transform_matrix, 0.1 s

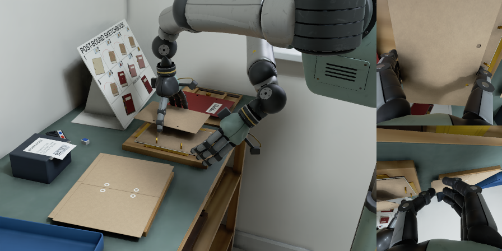R 361 81 77, 59 41 -69, -44 88 15, 14, tips 0 -17 145, 23 15 146, 0 15 147, -23 15 147. L 568 -80 58, -11 -3 -99, -19 98 -1, 126, tips 0 84 140, 23 -83 141, 0 -84 141, -23 -84 140. Base. Camera -74 935 654, 44 -77 -46, -86 -51 5
right matrix: -0.678 -0.441 0.588 0.361 -0.216 0.884 0.414 0.081 -0.703 0.154 -0.695 0.077; gripper: 0.014; thumb: 0.000 -0.017 0.145; index: 0.023 0.015 0.146; middle: 0.000 0.015 0.147; ring: -0.023 0.015 0.147
left matrix: -0.976 -0.187 -0.108 0.568 -0.186 0.982 -0.027 -0.080 0.111 -0.006 -0.994 0.058; gripper: 0.126; thumb: 0.000 0.084 0.140; index: 0.023 -0.083 0.141; middle: 0.000 -0.084 0.141; ring: -0.023 -0.084 0.140
base: 0.000 0.000 0.000

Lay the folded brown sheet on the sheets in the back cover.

right matrix: -0.678 -0.441 0.588 0.361 -0.215 0.884 0.415 0.081 -0.703 0.154 -0.694 0.077; middle: 0.000 0.015 0.146; ring: -0.023 0.015 0.146
left matrix: -0.976 -0.187 -0.107 0.567 -0.186 0.982 -0.027 -0.079 0.110 -0.006 -0.994 0.058; thumb: 0.000 0.081 0.141; index: 0.023 -0.080 0.143; middle: 0.000 -0.083 0.141; ring: -0.023 -0.082 0.141
